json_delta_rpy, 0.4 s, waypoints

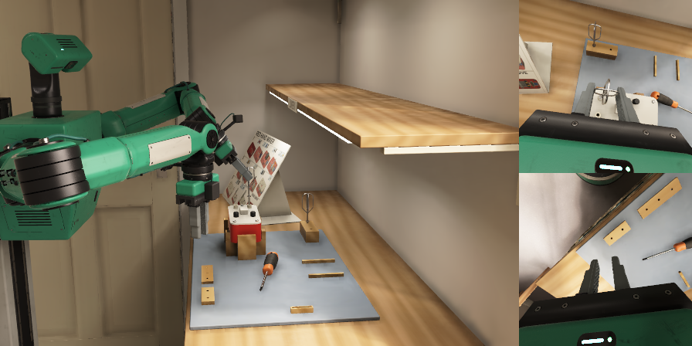R 467 -279 185, 0 1 -100, 42 91 1, 21. L 568 165 213, 65 3 -76, 7 -100 2, 35. Base. Camera 595 -1499 577, 0 98 -21, 100 -1 -1

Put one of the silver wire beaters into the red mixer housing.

{"right": {"position": {"x": 0.2, "y": 0.1, "z": -0.1}}, "left": {"position": {"x": -0.5, "y": 0.3, "z": -11.6}, "rotation": {"roll": 0.0, "pitch": 0.7, "yaw": 0.0}, "grip": 0.23}}
